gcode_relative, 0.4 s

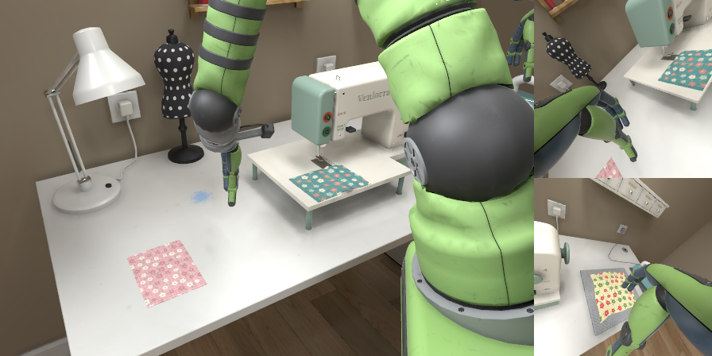R 740 13 317, 0 0 -100, 100 0 0, 118, tips 15 -28 141, 23 110 144, 6 110 144. L 327 595 141, 1 0 -100, -94 -34 -1, 39, tips 15 -12 146, 23 -66 144, 6 -66 144. Camera -355 335 608, 83 22 -51, 26 -97 -1

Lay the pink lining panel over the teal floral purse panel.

T2 G91 G1 X-51.1 Y68.2 Z-27.2 A-2.5 B1.3 C12.0 S31.8
T2 M100 (thumb) -0.1 -3.1 0.6
T2 M100 (index) 0.0 4.6 -0.6
T2 M100 (middle) 0.0 2.2 -0.6
